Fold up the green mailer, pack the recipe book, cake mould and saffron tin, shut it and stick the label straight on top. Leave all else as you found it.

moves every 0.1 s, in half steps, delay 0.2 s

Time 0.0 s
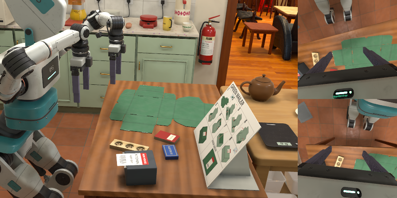C524 R436647587500600500511500599128e397593524 L466649645500600500512500599128e436594713

hold
R500496500 L500496500
R500486500e500486500 L500486500e500486500
R500474500e500472500 L500474500e500472500
R500462500e500462500 L500462500e500462500
R500452500e500458502 L500452500e500458498
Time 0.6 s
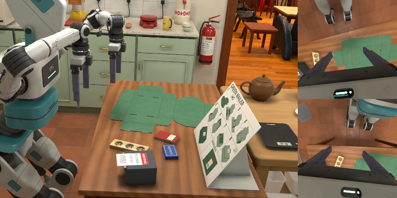C524 R436645587500600500511500599128e397591524 L467647645500600500511500599128e436593713

R500450500e500456502 L500448500e498456498
R500456500e500458500 L500456500e500458500
R500456500e500458500 L500458500e500458500
R500458500e500458500 L500458500e500458500
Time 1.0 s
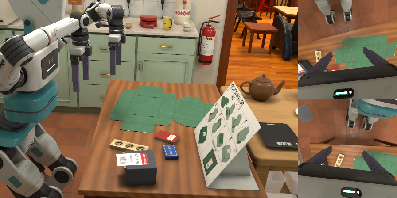C524 R436634587500600500511500599128e396582524 L466636645500600500511500599128e436584713

R500460500e500458500 L500458500e500458500
R500460500e500460500 L500460500e500458500
R500462500e500460500 L500462500e500460500
R500460500e500460500 L500462500e500460500
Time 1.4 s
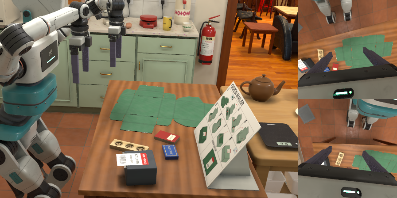C524 R436625587500600500511500599128e396573524 L466627645500600500511500599128e436574713

R500460500e500460500 L500460500e500460500
R500460500e500460500 L500460500e500460500
R500462500e500460500 L500462500e500460500
R500468500e500462498 L500468500e502462502
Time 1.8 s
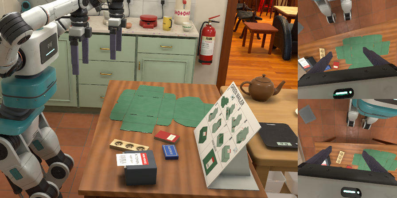C524 R436616587500600500511500599128e396564524 L466618645500600500511500599128e436565713

R500478500e502468498 L500478500e502468502
hold
L500498500
hold
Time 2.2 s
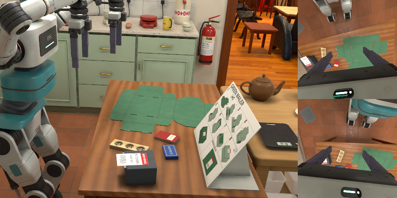C524 R436610587501600500511500599128e397556524 L466612645500600500512500599128e436557713

hold
hold
hold
B499500505
B498500513
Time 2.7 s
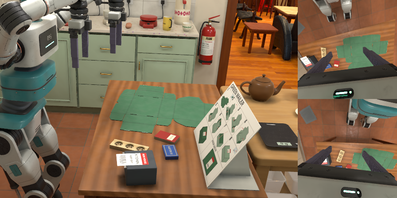C524 R436610587500600500511500599128e397556524 L466612645500600500511500599128e436557713

B497500523
R500498502 L500500502 B495500532
L500500502 B493500540
B492500548
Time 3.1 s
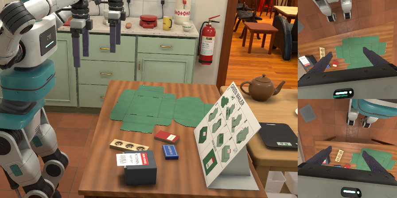C524 R437610590500600500508500600128e400556526 L465612649500600500508500600128e433557716

B492499556
R500500502 L500500502 B491499562
B489499568
B488500572
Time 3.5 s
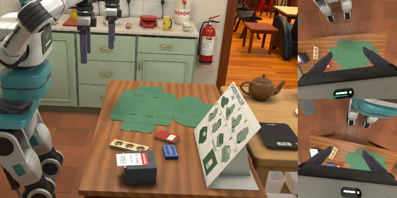C524 R439610603500600500493500600128e412556533 L459612665500600500493500600128e417557726

B488499576
B488499578
R502500500 L500500500 B488499580
B488499580
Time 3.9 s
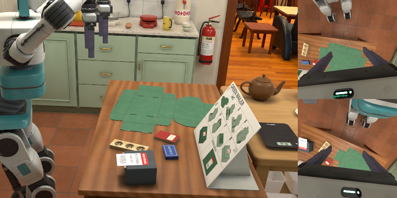C524 R440610622500600500472500596128e429556548 L445612687500600500472500596128e391557738

B488499579
B488499577
B489499574
B489499569
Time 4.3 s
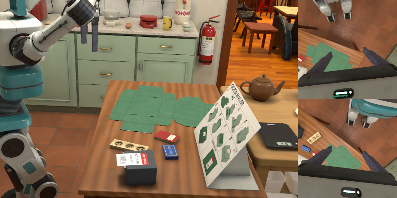C524 R436610643500600500449500586128e443555569 L425612707500600500449500586128e360557743

B490500564
R500500498 B491500559
B492500552
L502500500 B493499544
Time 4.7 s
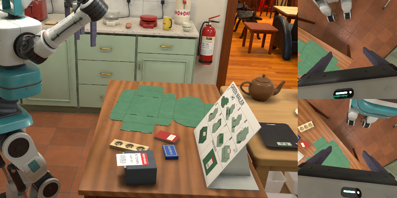C524 R428610660500600500432500573128e451555589 L403612720500600500432500573128e332557741

B495499535
L502500498 B496500527
B497501518
R500500498 L502500500 B499500508
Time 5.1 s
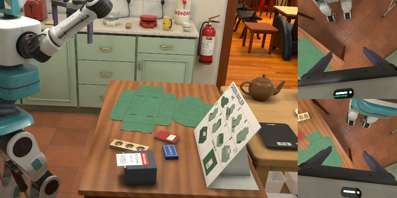C524 R421610669500600500422500563128e453556602 L388612726500600500422500563128e315557737

B503500502
B512500500
B524500500
R502502506 B535500501
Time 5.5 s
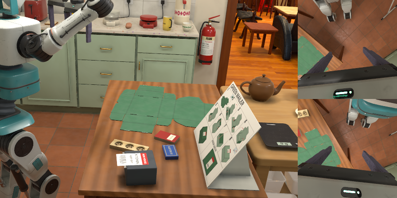C524 R419610671500600501420500560128e454556606 L385612727500600500420500560128e311557736

B544500501
B552500502
B558500502
B563500502
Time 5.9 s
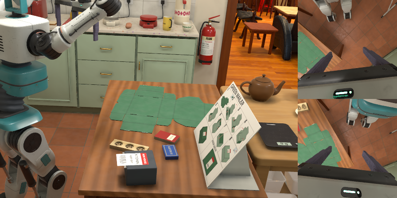C524 R428610683500600501420500560128e463556617 L393612739500600500420500560128e320557747

B565500501
B565500502
B563500502
B559500502
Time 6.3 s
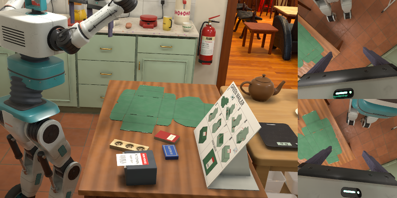C524 R444610705500600501420500560128e479556640 L409612761500600500420500560128e335557769

B553500501
B546500501
B537500501
B527500501
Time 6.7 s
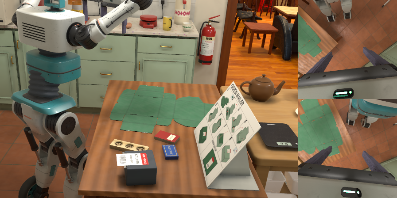C524 R460610727500600500419500559128e495556662 L425612783500600500419500559128e351557790

B517500500
hold
B499500495
B497500487
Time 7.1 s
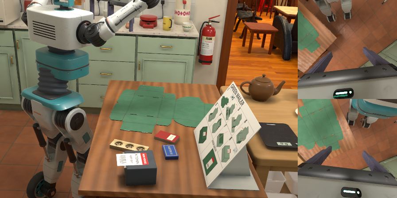C524 R467610738500600500419500559128e503556673 L432613793500600500419500559128e358557800

B497500477
L502500500 B497500469
R502500498 B496501461
B495501453
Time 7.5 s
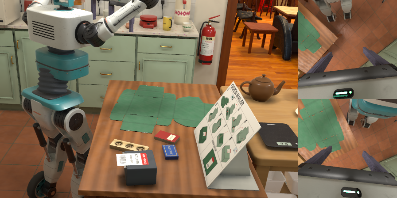C524 R468610734500600500422500562128e501556667 L435612790500600500422500562128e362557800

L500500498 B494500446
L502500498 B494500439
B493500434
B492501429
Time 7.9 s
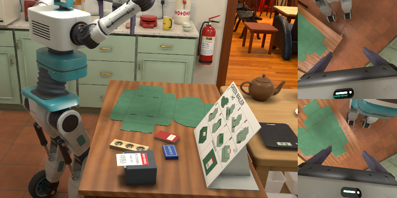C524 R471610720500600500431500572128e495556649 L447612781500600500431500572128e375557801

B492501425
R500500498 L500500500 B491501422
B491500421
B491500420
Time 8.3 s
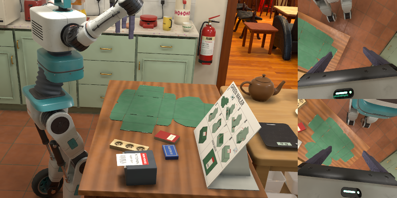C524 R473610698500600501448500586128e481556624 L462612763500600500448500586128e397557798

B491501419
B491501420
B491501423
B492501426
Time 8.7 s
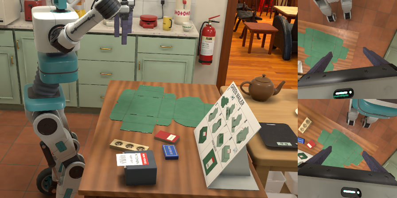C524 R469610673500600501471500596128e458556599 L474612738500600500471500596128e419557788

B492500430
R500500502 B493500435
B493500441
B494501447
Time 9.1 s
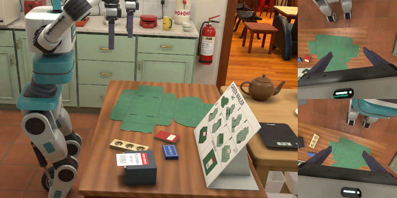C524 R459610652500600500493500600128e432556582 L479612714500600500493500600128e438557775

B495501454
L500500502 B496500462
B497500470
B497500479
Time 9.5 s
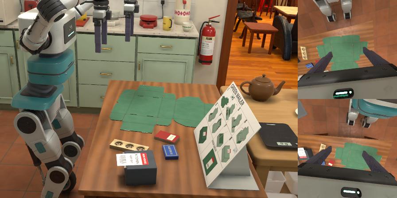C524 R449610638501600500510500599128e411556574 L480612696500600500510500599128e449557763

R502500502 B498500487
L500500504
hold
hold
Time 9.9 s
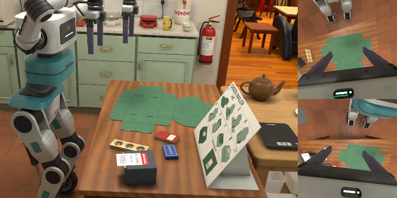C524 R445610633501600500517500599128e402556572 L479612689500600500517500599128e453557758

hold
hold
R520518510526530508460 L518520522482466516460
R542534522552560518460 L538538538464434532460
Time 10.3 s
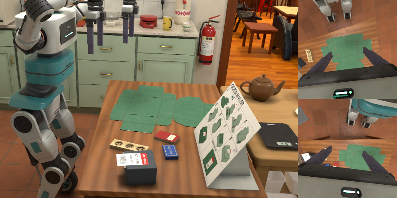C524 R445610633500600500517500599128e402556572 L479612689500600500517500599128e453557758

R556538524562572524460e488568448 L544542530454424540460
R556532520560572524460e480564452 L538536510452426542500
R554528516556572526460e480564458 L534530496454426542460
R558528514556572530460e480562464 L536526492456428544460
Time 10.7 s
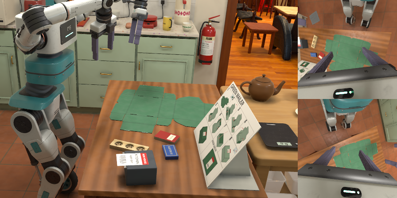C524 R454617637495593537558472577089e402566565 L486619695484594469469525592112e454567773

R562526510554572534460 L542526492458430548460
R564524506554570536460 L544524492458430550460e478556556
R566524502552570538460 L546522494460430552460
R566524498552568540476 L548520498462432554460
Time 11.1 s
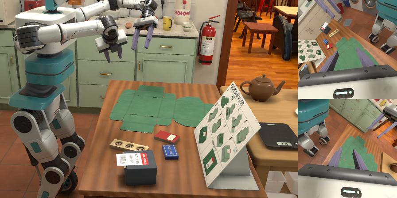C524 R467623640506569572594471520034e397579556 L495625693482570431418528550065e452582789

R566526496552568544500 L550522500462434558460
R568528494552568546500e486532490 L552522502462434558460
R568528490550566546500 L554524506464434560460
R568530488548566548500 L556526510466436562469
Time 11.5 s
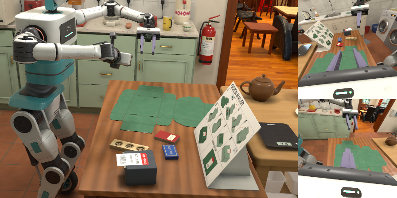C524 R482629639530542586593507464000e393590552 L506630692501542409400494496042e446594799

R568532488548564550500 L558526512466436562500
R568534486550564550500 L558528514466436564500
R564536486548564552500 L556532518466438564500
R562538484548564554500 L556534522468438564500
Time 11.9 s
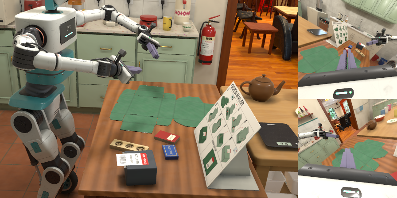C524 R497635637558528577555556438000e393596551 L518636695532525408427444460000e441602804

R560538484546564554500 L554538524468438566500
R556542480546564554500 L550540526468438566500
R550544480546564552500 L546540528468438566500
R546546478546566550500 L542542530470436566500e518510484
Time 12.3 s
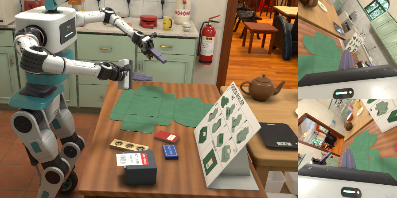C524 R511644633578533554496588453000e399599553 L530644699559526424486410458000e441606804

R542544478544568550500 L538544532470434564500e522512480
R536544478542570550500 L532546534470434562500
R530540478542572546500 L530542536470432560500
R524542476542574544500 L522542538472430560500
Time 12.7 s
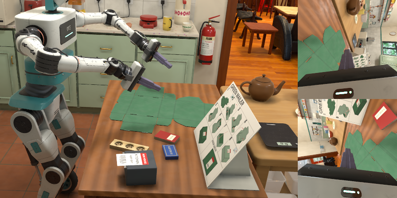C524 R520654629582551527447585500000e411602559 L538654706573545449546412490000e445608801

R516540478540576544500 L514540538474428558500
R510536480538578542500 L510536538474426556500
R504534482538578540500 L502536538474424556500e538490448
R498532484538580540500 L496534538476424554500e534486450
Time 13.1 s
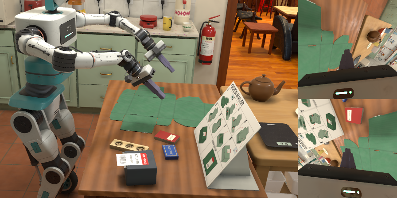C524 R525663624569573503439555557000e424603569 L543663714568569475572443540000e452608793

R492526488536580538500 L488530538478422552500
R488524492534578536500 L482528536480424552500
R484520494530570534500 L478520528482432546500
R484516496526558528500 L478516522486442538500
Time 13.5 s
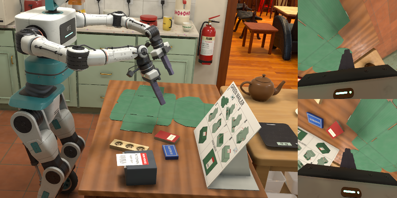C524 R524670621541591492476519595000e434605581 L541670722543590494549482585000e459607782

R490508498518540518500 L486510516490460524500
R494504498508522510500 L492504508496480512500
L496502504498492504500
R500502500500500500500
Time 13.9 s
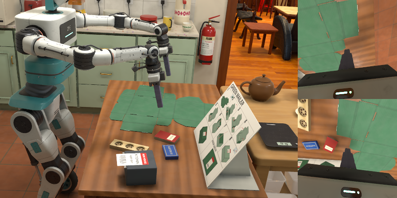C524 R521673620521598497513500599000e439607589 L537673727522598497516500599000e463607775

hold
hold
hold
hold
R502548500502500502500e504516508 L502548500502500502500
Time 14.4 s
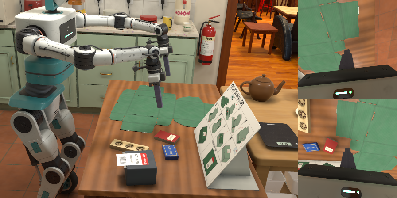C524 R521673620520598497514500599000e440607590 L537673727521598497515500599000e463608775

R504594500502500504500e502538516 L504594502502500504500
R504604500500500504500e504548522 L504606500502500506500
R502586500500500502500e506538522 L504588500500500504500
R500562500e504530516 L500564500
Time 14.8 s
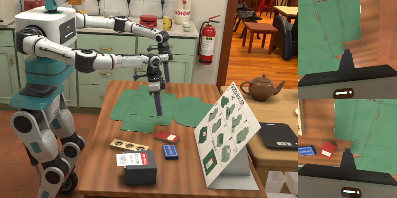C524 R522686620518598498514500599000e440611592 L537686727519598498514500599000e463612772

R502544500500500500500 L500544502
R502530500 L500530500
R500522500 L502522500
R500516500 L500516500
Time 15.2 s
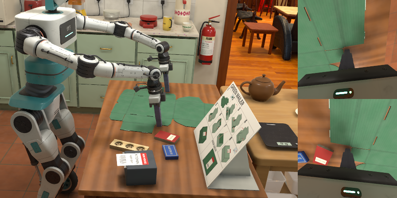C524 R522699620517598498514500599000e441618596 L538699727517598497515500599000e464618769

hold
hold
R500510510 L500508488
R500502518500502502500 L498500478
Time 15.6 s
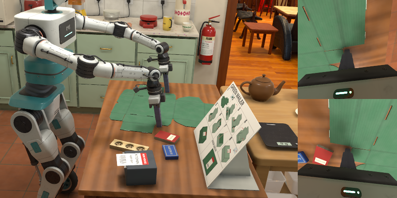C524 R522699620518598498514500599000e441619597 L538699727518598497515500599000e464619768

R502492522 L498490476500502502500
R502480516 L500480488
R502470514 L498470486
R500468516 L498468484
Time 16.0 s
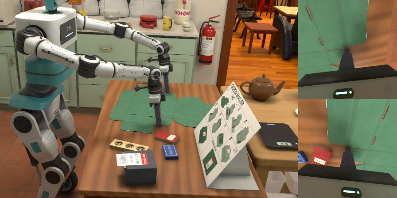C524 R522698621517599496516501599000e442619598 L538698725517599499515498599000e464619767

R502470520 L498470482
R502472522 L496472480e502484500
R504474524 L496474478e502480500
R502478522 L496480480e502488498
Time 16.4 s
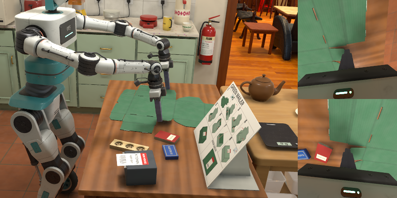C524 R522692623517598496516501599000e442616597 L537692724517599499515498599000e465616767

R500488504 L500488498
R496500484 L502498518
R494520472 L504520528
R496536476 L504538522
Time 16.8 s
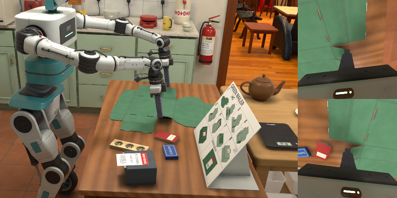C524 R522688624517598497515501599000e442614597 L537689723517599498515499599000e465614767

R500542492 L502542510
R502534504 L500532496
R502516514 L498516484
R502498520 L496500480
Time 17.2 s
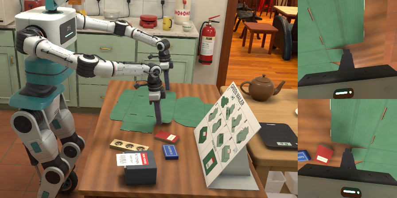C524 R522696621517599498515500599000e441617595 L538696726517599498515500599000e464617768

R504482524e508484512 L496482476
R504468532 L496468468
R506460542508498498500 L494460458490502500500
R508462550516496498500 L492462450484504502500
